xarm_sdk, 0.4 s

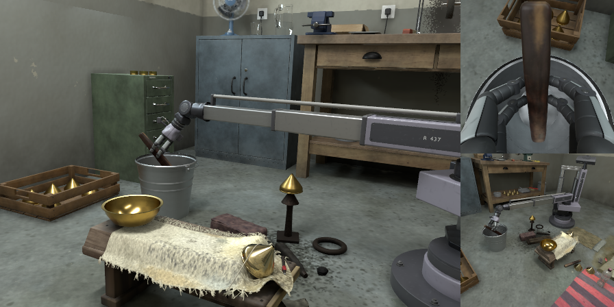R 859 -931 292, 55 -25 -80, -41 -91 0, 29, tips 19 -22 146, 18 23 146, -18 23 146, -18 -23 146. Camera 1055 792 662, -29 -93 -21, -96 29 3
arm.set_servo_cartesian([859.2, -931.1, 291.7, 179.7, -37.2, -23.9])
arm.set_gripper_position(196)
arm.move_thumb(18.5, -22.2, 145.8)
arm.move_index(18.4, 22.8, 145.9)
arm.move_middle(-18.4, 23.4, 146.2)
arm.move_ring(-18.4, -23.1, 145.9)

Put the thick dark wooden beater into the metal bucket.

arm.set_servo_cartesian([859.2, -930.5, 243.8, 179.7, -37.8, -23.9])
arm.set_gripper_position(95)
arm.move_thumb(18.5, 2.0, 135.7)
arm.move_index(18.4, -13.7, 126.8)
arm.move_middle(-18.4, -15.0, 125.8)
arm.move_ring(-18.4, 14.0, 126.7)
